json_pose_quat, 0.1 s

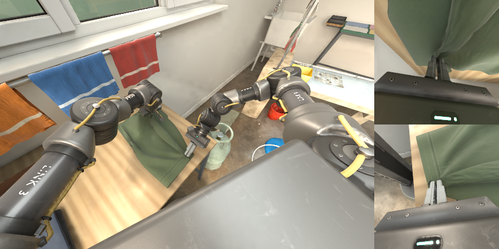R 355 -147 25, -26 65 -71, 92 38 1, 4. L 698 -46 31, 53 10 -84, -18 98 0, 6. Base. Head -25 53. Camera 117 -31 608, 55 -26 -79, -42 -91 0
{"right": {"position": [0.355, -0.147, 0.025], "rotation": [0.314, -0.513, -0.770, -0.214], "gripper": 0.004}, "left": {"position": [0.698, -0.046, 0.031], "rotation": [0.282, -0.086, 0.955, 0.027], "gripper": 0.006}, "base": [0.000, 0.000, 0.000], "head": [-0.436, 0.918]}

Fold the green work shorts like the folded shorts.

{"right": {"position": [0.355, -0.148, 0.024], "rotation": [0.313, -0.513, -0.770, -0.213], "gripper": 0.006}, "left": {"position": [0.698, -0.047, 0.030], "rotation": [0.283, -0.086, 0.955, 0.027], "gripper": 0.005}}
